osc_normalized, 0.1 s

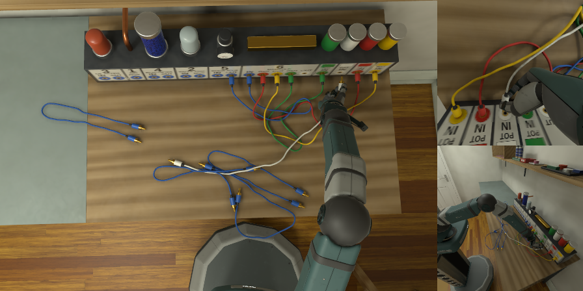R 779 -80 45, 88 -34 -32, -18 38 -90, 4, tips 17 33 124, 16 60 125, 7 45 63. Base. Camera 366 235 1276, 13 2 -99, 19 -98 1

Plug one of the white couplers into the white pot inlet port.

[0.024, 0.015, -0.005, 0.005, 0.008, 0.006, 1.00, 0.000, 0.000, 0.000, 0.000, 0.000, 0.000, 0.000, 0.000, 0.000, 0.000, 0.000, 0.000]
